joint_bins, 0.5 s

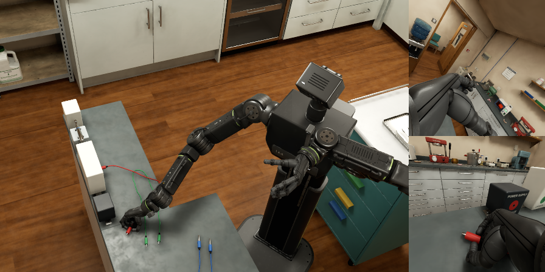R joints 18 38 -24 72 -2 -48 112, 590 -434 1, 54 16 -83, 30 -95 0, 8, tips 14 23 90, 15 52 91, 5 37 62, -8 34 55, -18 33 50. L joints 143 41 -97 121 -121 69 -13, 492 42 666, 65 -73 -18, -75 -67 1, 81, tips 13 10 103, 18 -89 104, 3 -90 105, -11 -90 102, -24 -88 86. Torso joints 849. Base. Camera 1260 278 1670, -57 -34 -74, -58 81 7

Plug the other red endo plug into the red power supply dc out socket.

129 127 128 127 128 129 128 0 129 137 125 130 119 124 128 128 128 128 128 127 128 128 128 128 128 128 128 128 128 128 255 128 128 128 128 128 128 128 128 128 128 128 128 128 128 128 128 128 128 128
